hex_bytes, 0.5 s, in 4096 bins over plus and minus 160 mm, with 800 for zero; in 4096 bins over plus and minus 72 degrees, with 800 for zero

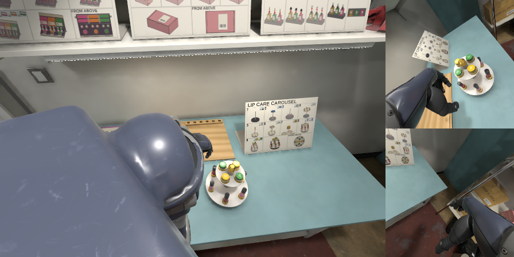R 451 410 14, 0 100 0, 89 0 45, 96, tips 15 -12 123, 21 106 124, 4 106 125, -13 107 122, -28 104 102. L 32 551 384, 0 100 -1, -90 0 -44, 27, tips 15 -17 125, 15 -76 126, 6 -43 74, -10 -40 66, -21 -39 60. Base. Head 63 45. Camera 788, 0 71 71, 100 0 0

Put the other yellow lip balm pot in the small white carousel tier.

done
